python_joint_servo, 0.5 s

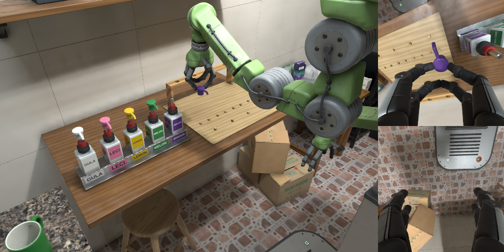R joints -3 -50 45 74 156 83 69, 251 -188 713, 0 0 -100, 0 100 0, 126, tips 18 -74 147, 18 74 147, -18 74 147, -18 -74 147. L joints 11 -9 87 46 120 155 0, 535 263 1114, 18 -6 -98, 27 96 -1, 22, tips 19 18 145, 18 -20 146, -18 -4 140, -18 5 140. Torso joints 794. Base. Camera -244 773 1584, 70 -41 -58, -53 -85 -3
right.servo_j([-0.057, -0.865, 0.793, 1.299, 2.723, 1.455, 1.208])
right.gripper.move(0.126)
right.move_thumb(0.018, -0.074, 0.147)
right.move_index(0.018, 0.074, 0.147)
right.move_middle(-0.018, 0.074, 0.147)
right.move_ring(-0.018, -0.074, 0.147)
left.servo_j([0.195, -0.153, 1.524, 0.809, 2.092, 2.704, 0.006])
left.gripper.move(0.022)
left.move_thumb(0.019, 0.018, 0.145)
left.move_index(0.018, -0.020, 0.146)
left.move_middle(-0.018, -0.004, 0.140)
left.move_ring(-0.018, 0.005, 0.140)
torso.move(0.794)
base.move(0.000, 0.000, 0.000)

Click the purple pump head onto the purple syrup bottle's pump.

right.servo_j([-0.057, -0.866, 0.793, 1.300, 2.723, 1.455, 1.209])
left.servo_j([0.410, 0.084, 1.465, 0.612, 2.132, 2.693, -0.178])
left.gripper.move(0.007)
left.move_thumb(0.018, -0.019, 0.123)
left.move_index(0.018, 0.031, 0.110)
left.move_middle(-0.018, 0.028, 0.116)
left.move_ring(-0.018, -0.027, 0.116)
